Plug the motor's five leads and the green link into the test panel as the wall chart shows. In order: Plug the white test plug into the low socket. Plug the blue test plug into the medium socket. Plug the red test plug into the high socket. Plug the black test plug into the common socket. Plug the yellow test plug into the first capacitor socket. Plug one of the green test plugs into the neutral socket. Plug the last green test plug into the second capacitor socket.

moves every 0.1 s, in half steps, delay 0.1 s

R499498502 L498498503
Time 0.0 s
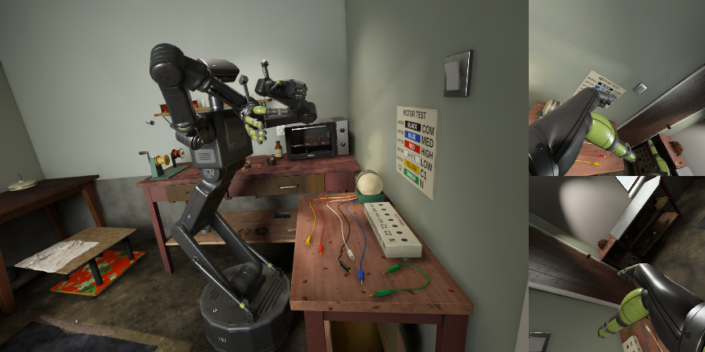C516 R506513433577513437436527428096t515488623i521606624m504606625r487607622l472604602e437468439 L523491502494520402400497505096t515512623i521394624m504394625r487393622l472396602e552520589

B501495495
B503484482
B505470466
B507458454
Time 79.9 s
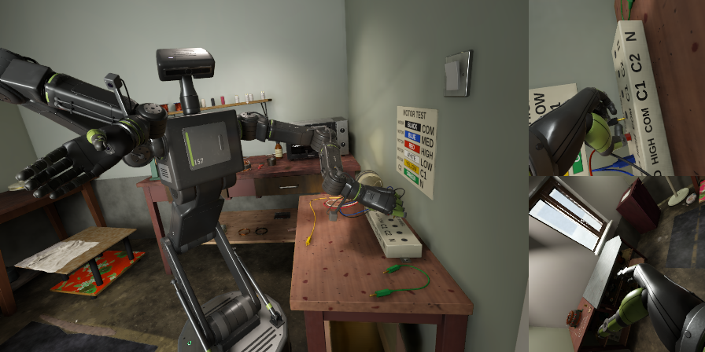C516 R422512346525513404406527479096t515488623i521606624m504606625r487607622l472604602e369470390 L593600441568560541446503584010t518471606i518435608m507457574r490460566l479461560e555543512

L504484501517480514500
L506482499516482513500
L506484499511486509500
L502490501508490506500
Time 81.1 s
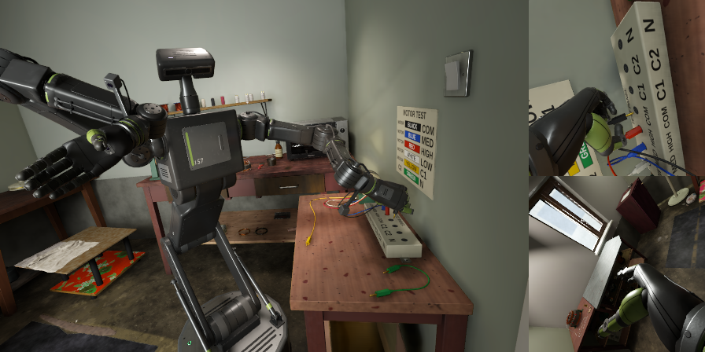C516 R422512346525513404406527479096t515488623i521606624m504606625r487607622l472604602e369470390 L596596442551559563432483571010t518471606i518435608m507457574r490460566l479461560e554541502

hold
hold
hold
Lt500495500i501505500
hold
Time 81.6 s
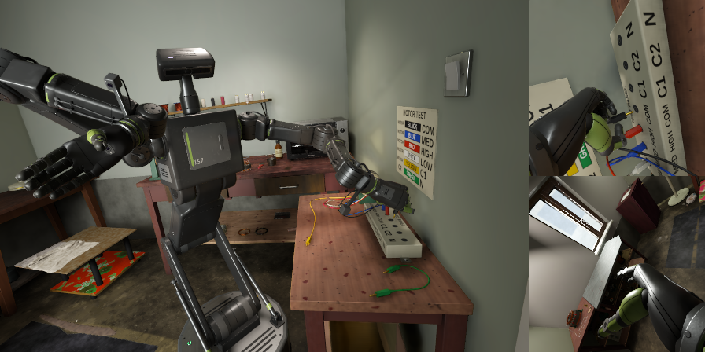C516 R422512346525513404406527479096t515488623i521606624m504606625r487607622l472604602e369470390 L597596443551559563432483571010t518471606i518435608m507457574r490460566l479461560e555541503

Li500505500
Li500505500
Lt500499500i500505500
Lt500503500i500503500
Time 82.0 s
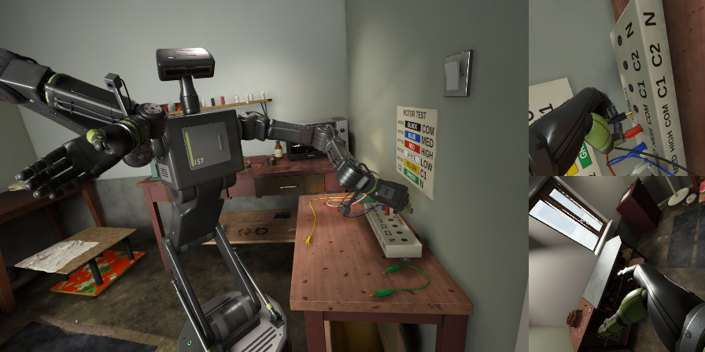C516 R422512346525513404406527479096t515488623i521606624m504606625r487607622l472604602e369470390 L596596443551559562432483571002t518466606i518441608m507457574r490460566l479461560e555541503

Lt500500499i500501498m500500499r500499499l500500499
Lt501497498i501503497m500500497r500500498l500500498
Lt501494497i501504497r500500497l501500497
Lm500500497r500500497
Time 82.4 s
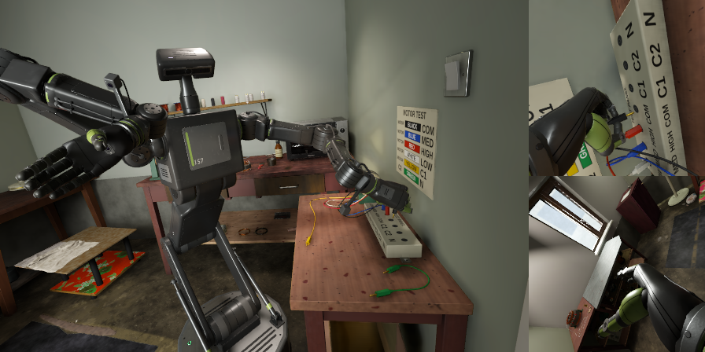C516 R422512346525513404406527479096t515488623i521606624m504606625r487607622l472604602e369470390 L596596443551559562432483571002t518466606i519443607m507457572r490460565l478461558e555541503

Lt500495498i501505498m500500497r500500497l501499497
Lm500500497r500500497
Li501506498m500500497r500500497l500500498
Lt500495499m500500497r500500497l500500498
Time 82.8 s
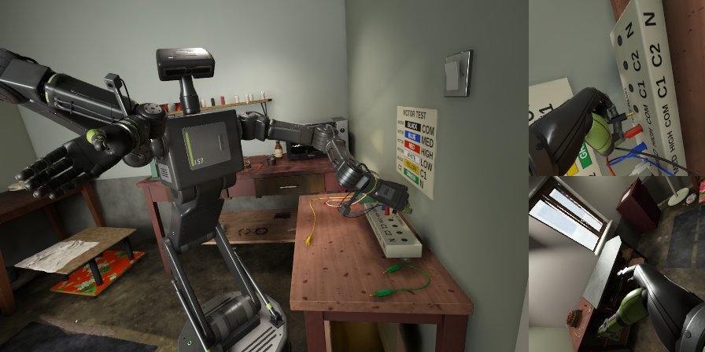C516 R422512346525513404406527479096t515488623i521606624m504606625r487607622l472604602e369470390 L596596443551559562432483571000t518465605i519443607m507457569r490460561l479460555e555541503

Lm500500497l500500498
Li501506497m500500497r500499497l500499498
hold
Lt501495498m500499498l500499498
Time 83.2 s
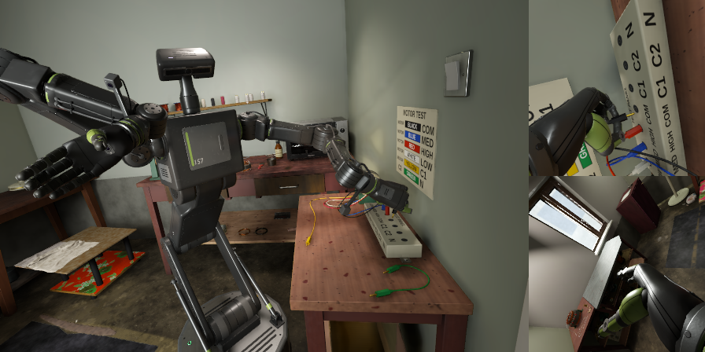C516 R422512346525513404406527479096t515488623i521606624m504606625r487607622l472604602e369470390 L596596443551559562432483571000t517465606i519443608m507456565r490460558l479460553e555541503

hold
Lm500499498r499499499l500499499
hold
L499494502498502499500
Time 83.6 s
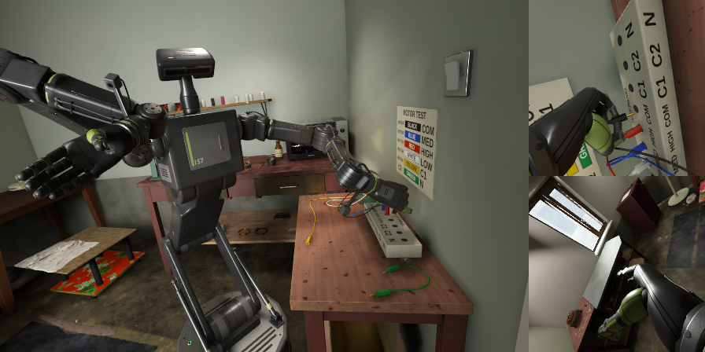C516 R422512346525513404406527479096t515488623i521606624m504606625r487607622l472604602e369470390 L596596443551559562432483571001t518465606i519443608m507455563r490459557l478459551e555541503

L497490501496506495500r500498499
L492488497494508491500
L484490494492512487500
L482492495491514484500
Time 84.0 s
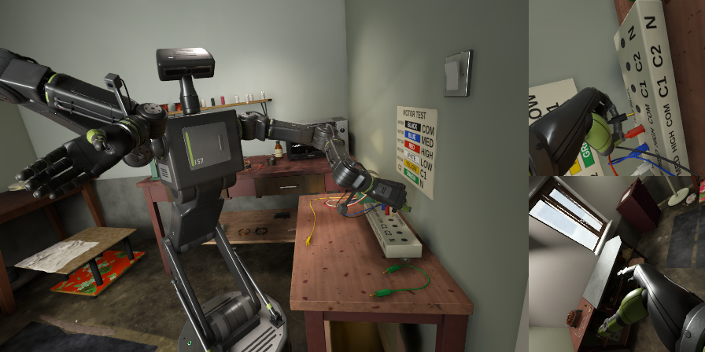C516 R422512346525513404406527479096t515488623i521606624m504606625r487607622l472604602e369470390 L596595442556559558435489575001t518465606i519443608m507455563r490457556l478458551e555541505

L482494495488514485500
L486498496491512489500
L493500500494508491500
L497500501497504493500
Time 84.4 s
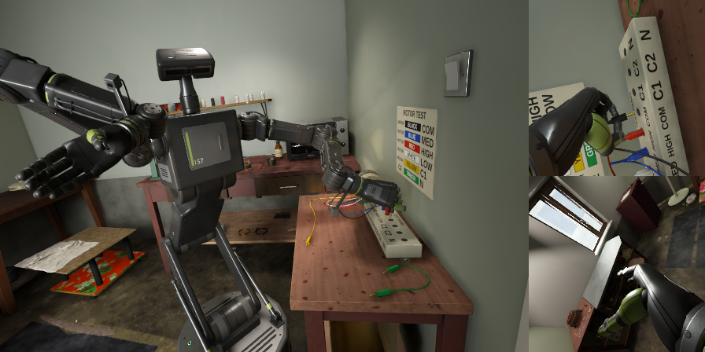C516 R422512346525513404406527479096t515488623i521606624m504606625r487607622l472604602e369470390 L593594440567557548442500581001t518465606i519443608m507455563r490457556l478458551e555542509

L499498502499502497500
hold
hold
L499500502
L499502502
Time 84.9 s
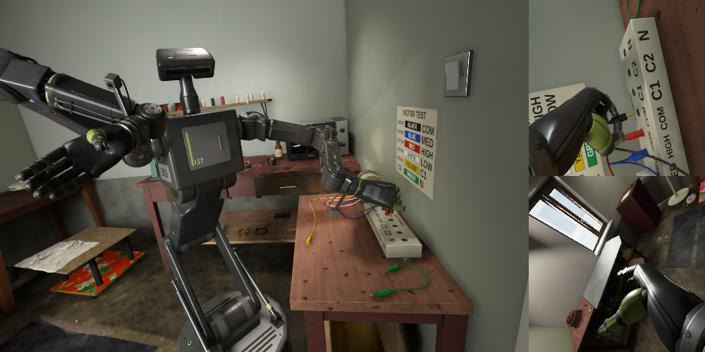C516 R422512346525513404406527479096t515488623i521606624m504606625r487607622l472604602e369470390 L593594440569556546443502582001t518465606i519443608m507455563r490457556l478458551e555542510

L499502502
L499502502
L499504502
L499506502
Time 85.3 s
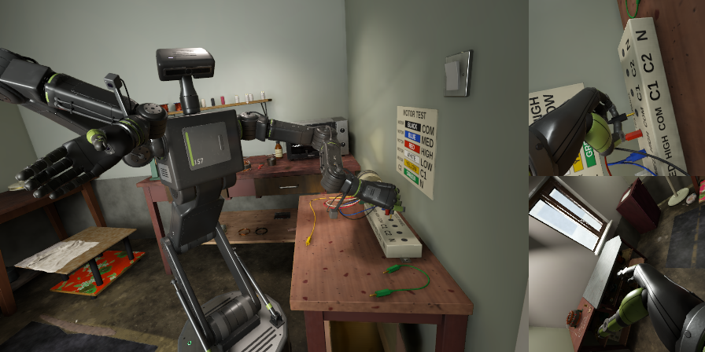C516 R422512346525513404406527479096t515488623i521606624m504606625r487607622l472604602e369470390 L593595440569556546443502582001t518465606i519443608m507455563r490457556l478458551e555542509

L499506502
L499506502
hold
hold
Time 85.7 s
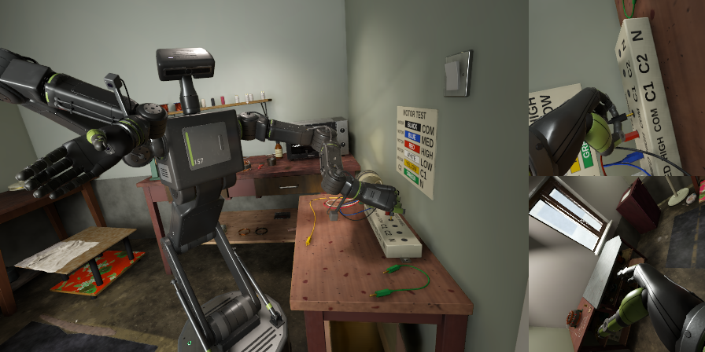C516 R422512346525513404406527479096t515488623i521606624m504606625r487607622l472604602e369470390 L593597440569556546443502582001t518465606i519443608m507455563r490457556l478458551e555543509

hold
L496498499
L492500497
L491500496
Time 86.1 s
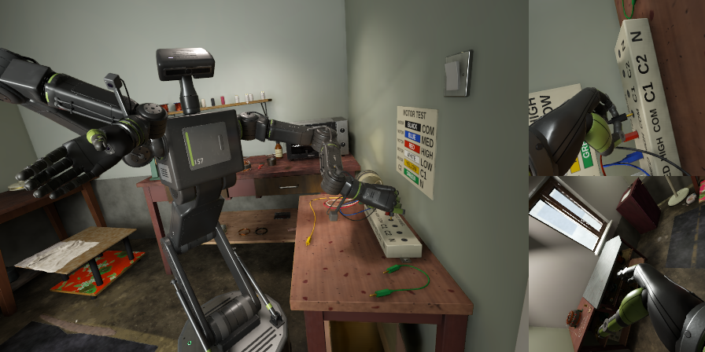C516 R422512346525513404406527479096t515488623i521606624m504606625r487607622l472604602e369470390 L592597440569556546443502582001t518465606i519443608m507455563r490457556l478458551e555543509

L492500497
hold
hold
hold
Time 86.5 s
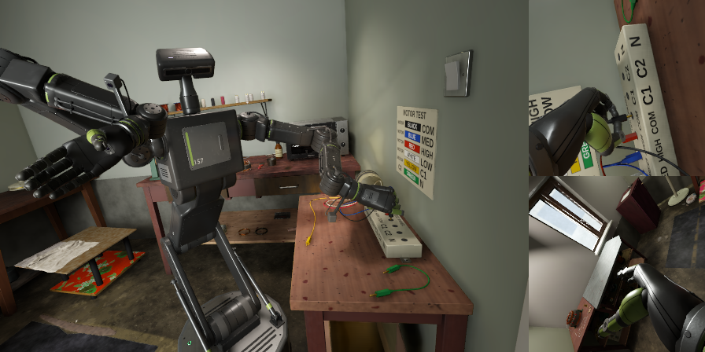C516 R422512346525513404406527479096t515488623i521606624m504606625r487607622l472604602e369470390 L591597439569556546443502582001t518465606i519443608m507455563r490457556l478458551e554544508

L499502502t502490495i502510494m500500501r500500501
L501506503t503484491i503516490l501500501
L499510502t503482490i503518488
L499512502t502482490
